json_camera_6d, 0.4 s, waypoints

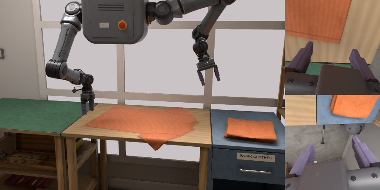R 395 -80 1753, 28 96 -3, 96 -28 7, 83. L -356 102 1982, 0 97 24, -34 23 -91, 82. Base. Camera 1478, 0 -97 -24
{"right": {"position": [0.395, -0.080, 1.753], "rotation": [-0.053, 0.052, 0.997, 0.958, -0.281, 0.066], "gripper": 0.083}, "left": {"position": [-0.356, 0.102, 1.982], "rotation": [0.942, 0.080, -0.325, -0.335, 0.226, -0.915], "gripper": 0.082}, "base": [0.000, 0.000, 0.000]}

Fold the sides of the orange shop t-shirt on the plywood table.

{"right": {"position": [0.344, -0.029, 1.758], "rotation": [-0.286, 0.032, 0.958, 0.923, -0.259, 0.284], "gripper": 0.075}, "left": {"position": [-0.357, 0.113, 1.985], "rotation": [0.942, 0.080, -0.325, -0.335, 0.226, -0.915], "gripper": 0.073}, "base": [0.000, 0.000, 0.000]}
